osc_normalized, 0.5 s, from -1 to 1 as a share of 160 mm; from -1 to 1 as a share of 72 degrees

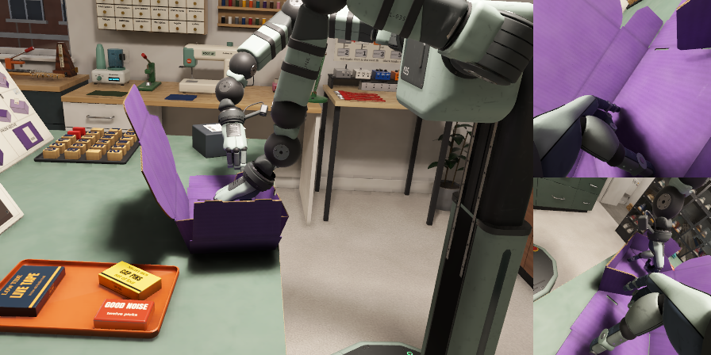R 481 -74 58, -10 -3 -99, -6 100 -3, 59, tips 13 -10 103, 13 87 104, 5 37 62, -8 33 56. L 499 124 10, 0 -1 -100, -100 3 0, 62, tips 13 11 103, 13 -90 103, 5 -37 63, -8 -34 56. Base. Camera 472 964 442, -5 -93 -36, -100 3 5

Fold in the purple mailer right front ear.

[0.018, -0.019, 0.007, 0.003, -0.032, 0.005, -0.51, 0.000, 0.000, 0.000, 0.001, 0.007, 0.000, 0.000, 0.000, 0.000, 0.000, 0.000, 0.000, 0.001, 0.002, -0.001, 0.000, 0.000, 0.000, -0.18, 0.000, 0.012, -0.003, 0.000, 0.000, 0.000, 0.000, 0.000, 0.000, 0.000, 0.000, 0.000, 0.000, 0.000, 0.000]
